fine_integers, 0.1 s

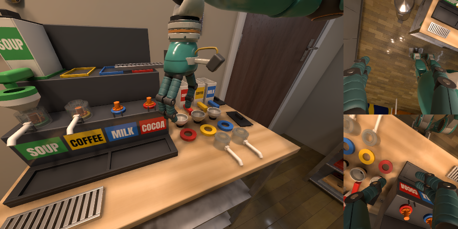R 372 -232 143, 1 1 -100, -24 97 1, 62, tips 0 -40 145, 12 39 146, -12 39 146. L 266 339 361, 0 0 -100, 0 -100 0, 126, tips 0 75 145, 12 -74 147, -12 -74 147. Base. Head -38 31. Camera 179 -55 285, 67 -52 -52, -61 -79 0
37219,-23250,14258,-3775,31105,101,6173,0,-4008,14514,1152,3865,14638,-1152,3883,14637,26553,33883,36142,31389,0,18,12610,0,7514,14545,1152,-7404,14655,-1151,-7404,14655,0,0,0,-6612,5472

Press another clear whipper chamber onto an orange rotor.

34433,-27549,12090,-3575,31134,99,6213,0,-4035,14516,1152,3857,14643,-1152,3906,14594,26540,33885,36132,31402,-4,14,12610,0,7514,14545,1151,-7404,14655,-1152,-7404,14655,-6,4,1,-6605,5468
